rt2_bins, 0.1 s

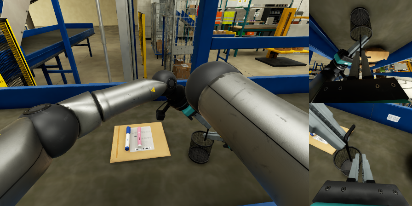R 509 -262 92, 75 33 -58, 40 -92 0, 8. L 483 -230 171, 7 -68 -73, 99 10 0, 5. Camera 99 -10 503, 85 -9 -52, -11 -99 0

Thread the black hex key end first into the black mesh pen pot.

0 128 128 128 128 128 128 255 129 128 115 130 128 128 255
